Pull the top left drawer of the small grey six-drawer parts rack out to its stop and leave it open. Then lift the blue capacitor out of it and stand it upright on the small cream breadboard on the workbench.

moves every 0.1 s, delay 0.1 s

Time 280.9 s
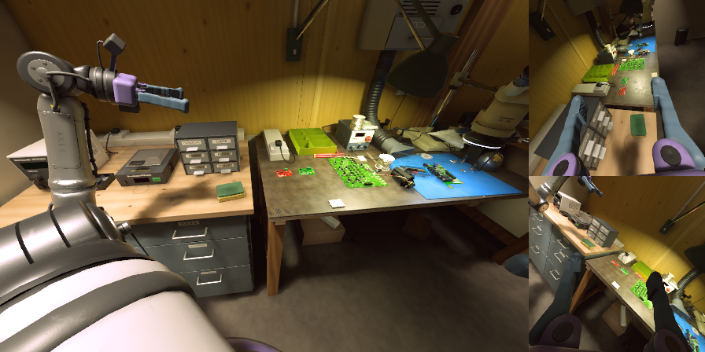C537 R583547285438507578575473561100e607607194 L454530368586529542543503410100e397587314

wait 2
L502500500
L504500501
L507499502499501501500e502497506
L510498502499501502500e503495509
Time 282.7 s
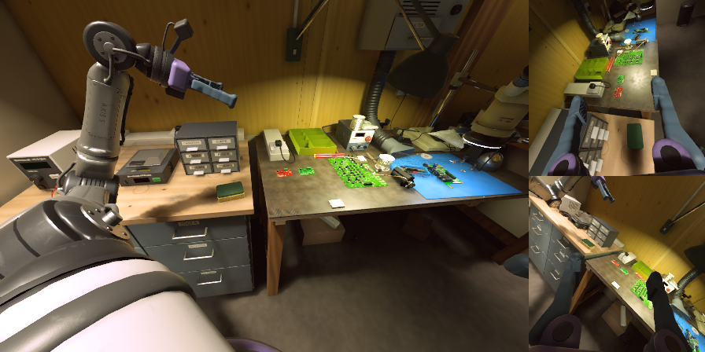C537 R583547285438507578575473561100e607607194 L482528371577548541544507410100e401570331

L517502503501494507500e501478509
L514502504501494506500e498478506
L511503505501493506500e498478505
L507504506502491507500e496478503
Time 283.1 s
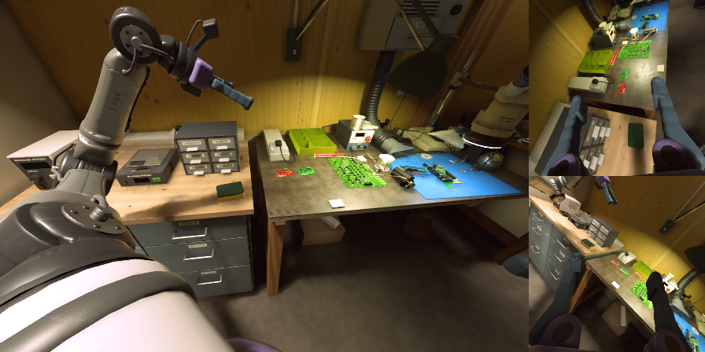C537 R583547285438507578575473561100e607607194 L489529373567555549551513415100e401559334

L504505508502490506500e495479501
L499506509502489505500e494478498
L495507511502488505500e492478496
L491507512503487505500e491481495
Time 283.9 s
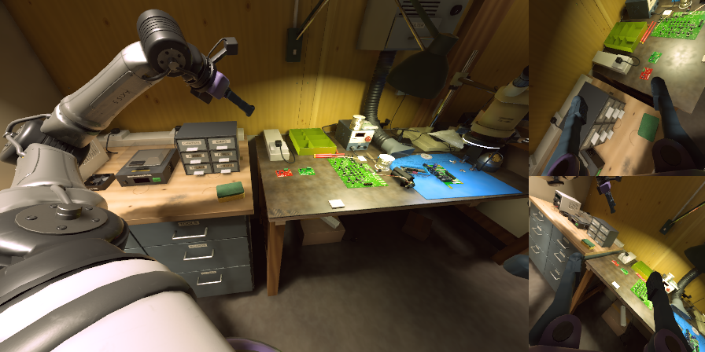C537 R583548285438507578575473561100e606607194 L481536383535558573577527442100e393543329

L472511513502486501500e485488483
L470511511502486500500e485488482
L469512510501485498500e486494483
L468514509501486498500e487501484
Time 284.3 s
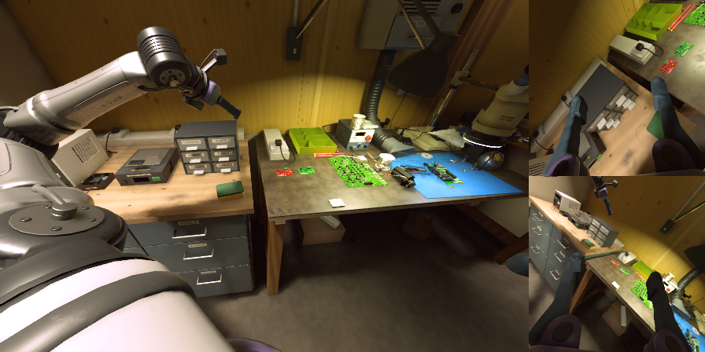C537 R583547285438507578575473561100e607607195 L468540388518556581588528461100e386537321

Re499501500 L468517507500486498500e489508485
L468518506500487497500e489509486
L470519504500488496500e489508484
L472520502500488496500e490508485
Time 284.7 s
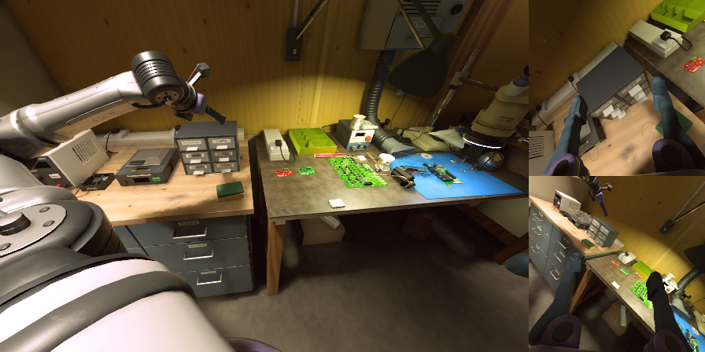C537 R583547285438507578575473561100e607607195 L454548391505555583595523480100e381541314

Re500501500 L474521501499489495500e492511486
Re500500500 L477521500499490495500e493512486
L480521498499491495500e495511487
L483521497499492495500e494512487
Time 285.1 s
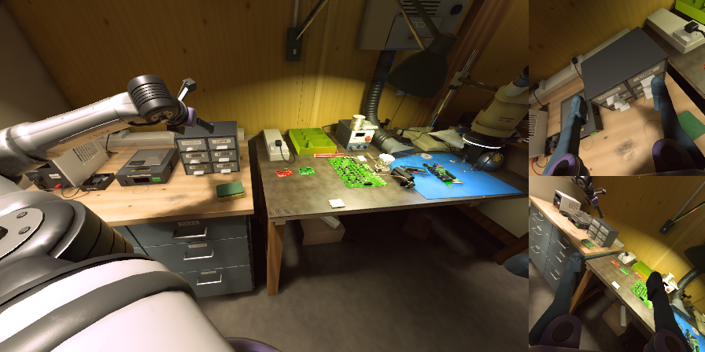C537 R583547285438507578575473561100e607607195 L444558391496556583599515495100e378546308

L485520497499493495500e497512489
L487519498498493495500e498513492
L490518497499494495500e498512492
L493518496499495496500e497512492
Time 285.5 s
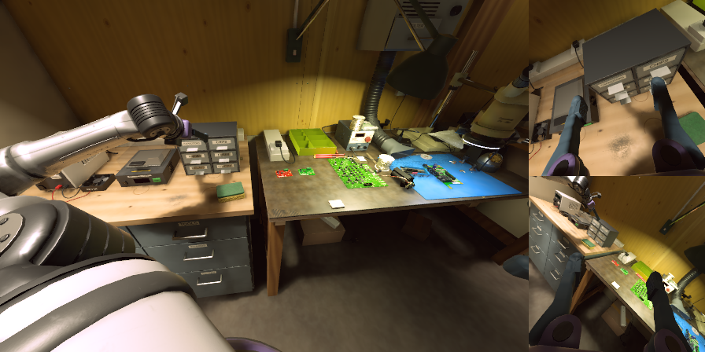C537 R583547285438507578575473561100e606607194 L438567390492558581600508505100e376552303

L494515497499496496500e499509494
L496512497499497496500e499508494
L497511497499498497500e500509495
L498509498499498498500e500507497
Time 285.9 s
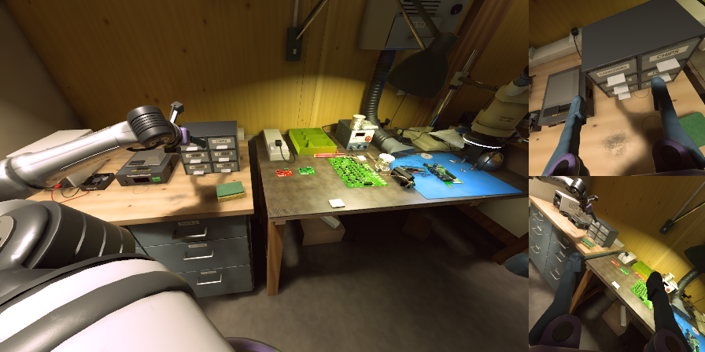C537 R583547285438507578575473561100e607607195 L436572388491559580600502510100e376556300

L499507499499498498500e499504498
L500504499e500504499
L500502499e500503499
Le499500499
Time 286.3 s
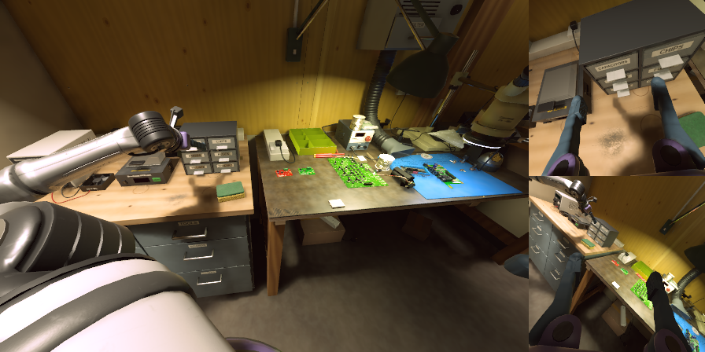C537 R583547285438507578575473561100e606607194 L436574388491560579599500511100e376558300

hold
hold
hold
L499505506500500499460
L498510513500500499460
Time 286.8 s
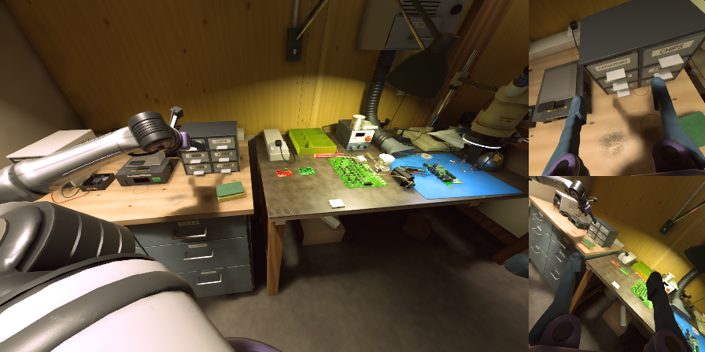C537 R583547285438507578575473561100e607607195 L436574388491560579599500511100e376557300

L497515519500500500460
L497517522500500500477
L498515520
L498511515
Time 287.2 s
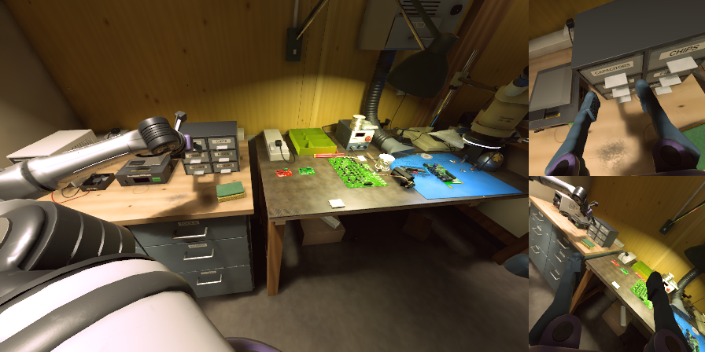C537 R583547285438507578575473561100e607607195 L434581397491560579599500512058e377555304

L499509511
L499507508
L499503505
hold
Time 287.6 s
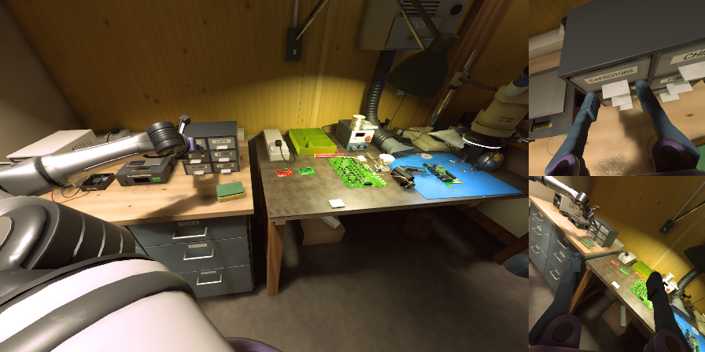C537 R583547285438507578575473561100e607607195 L434585401491560579599500512058e378554306

L500500500
L500500499500500500476
hold
L500500500
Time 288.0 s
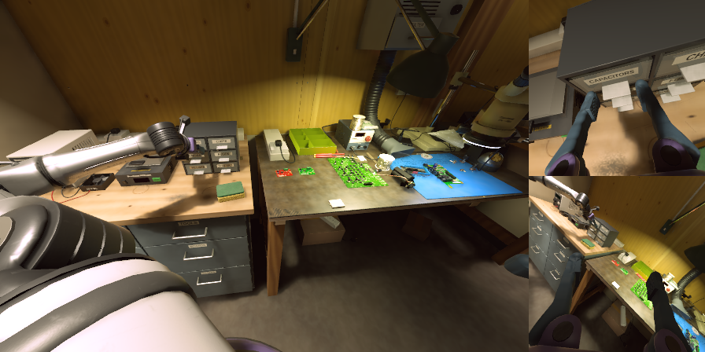C537 R583547285438507578575473561100e607607195 L434585401491560579599500511050e378554306

hold
hold
hold
L499500500500500500493
L499500500500500500504
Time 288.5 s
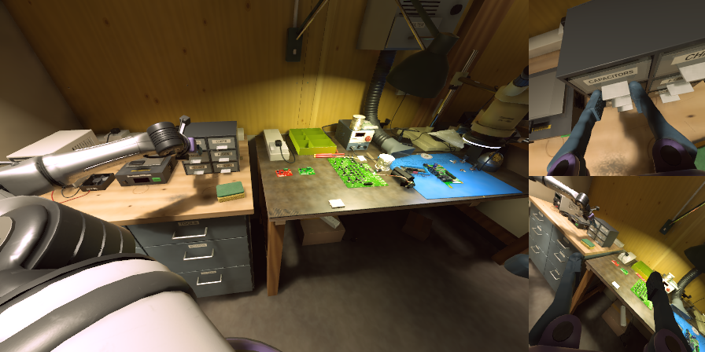C537 R583547285438507578575473561100e607607195 L434585401491560579599500511039e378554306

hold
hold
hold
hold
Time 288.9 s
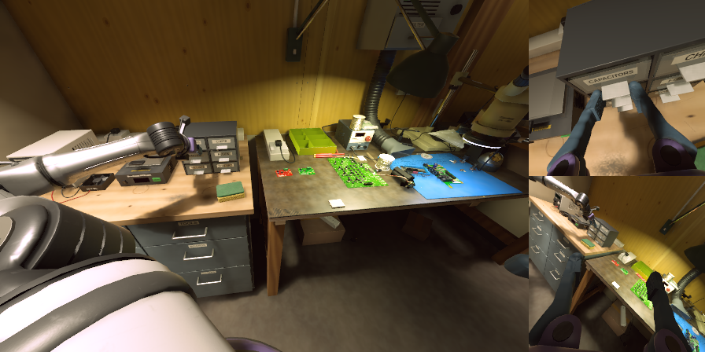C537 R583547285438507578575473561100e606607195 L434585401491560579599500511039e378554306

hold
L500500493
L501500484
L502500475e496507486
L503500471e495509483
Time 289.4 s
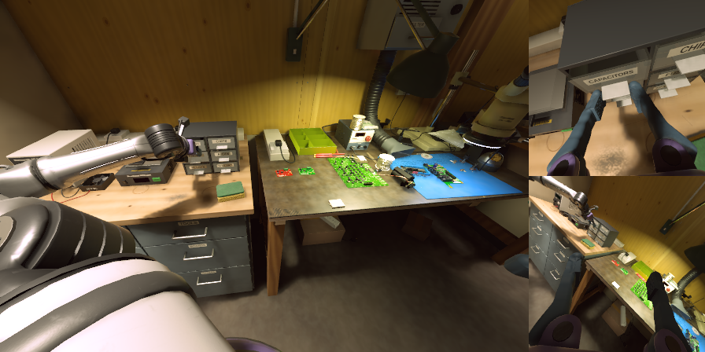C537 R583547285438507578575473561100e607607195 L435585395491560579599500511039e376555302

L503500469e495507482
L503500469e495507481
L503500471
L503500474
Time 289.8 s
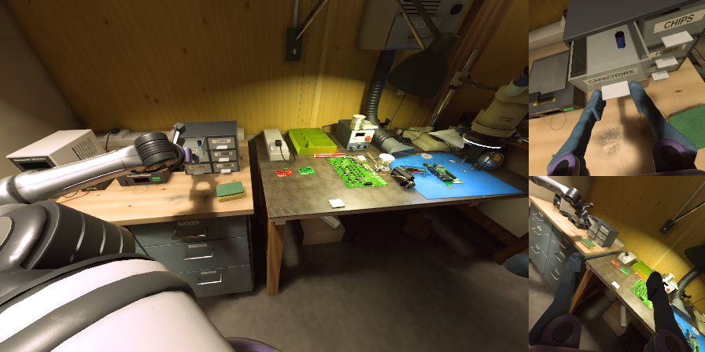C537 R583547285438507578575473561100e607607195 L436585382491560579599500511039e374558294

L502500481
L501500487
L501500491
L501500492
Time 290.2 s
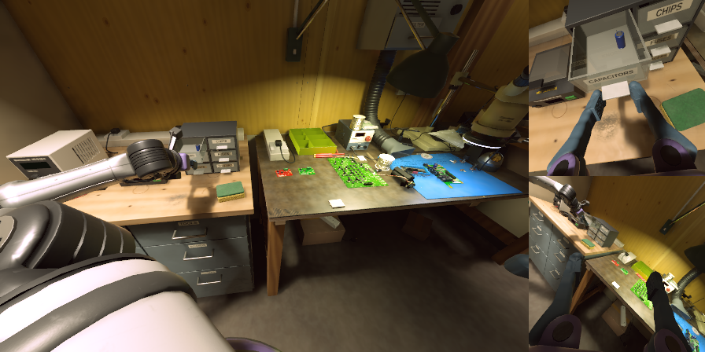C537 R583547285438507578575473561100e606607195 L437585376491560579599500511039e373559290

L500500496
L500500499
L500500500
hold
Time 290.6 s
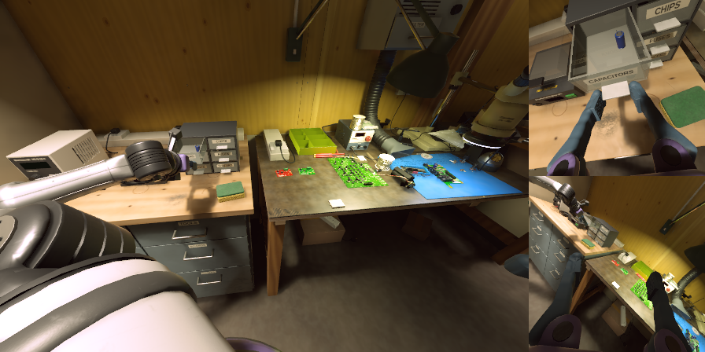C537 R583547285438507578575473561100e607607195 L437585375491560579599500511039e373559290

hold
L500500500500500500515
hold
hold
hold
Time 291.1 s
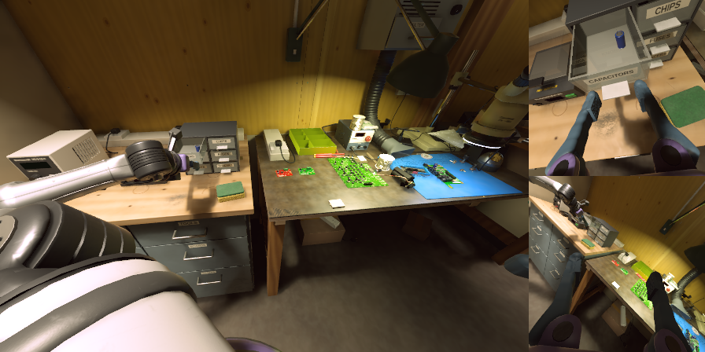C537 R583547285438507578575473561100e607607195 L437585375491560579599500511054e373559290

L500496499500501500500
L500488498499503500500
L501480497498506501472
L502474496498509501500
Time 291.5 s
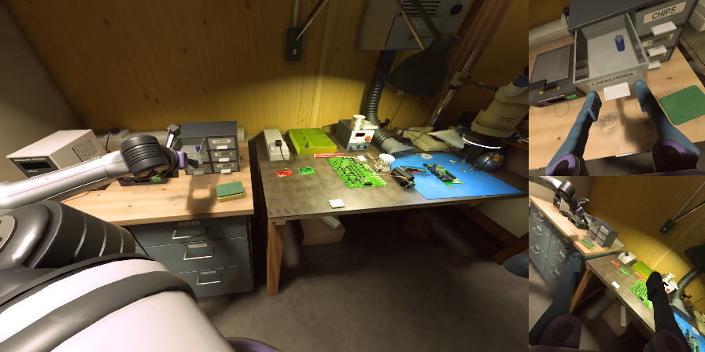C537 R583547285438507578575473561100e607607195 L437580374495562579600500506054e373559289

L502473497498512501500e500505492
L501476499497515502500e500506493
L500481502496516502483
L499485506496517502500
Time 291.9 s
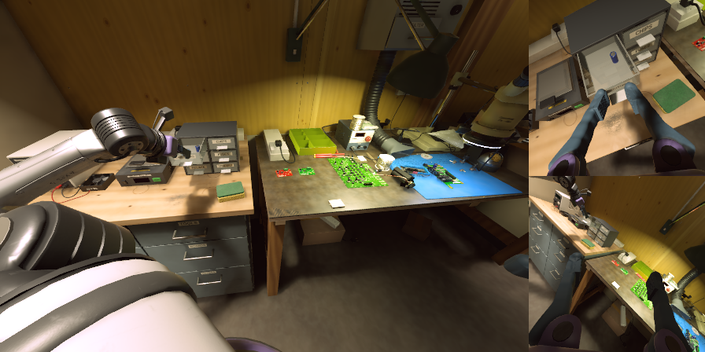C537 R583547285438507578575473561100e607607195 L438569374510565575599502485023e373560286

L498489509496517502500
L497494510496517502500
L496497511496517502500
L496499513496516501500e502501509
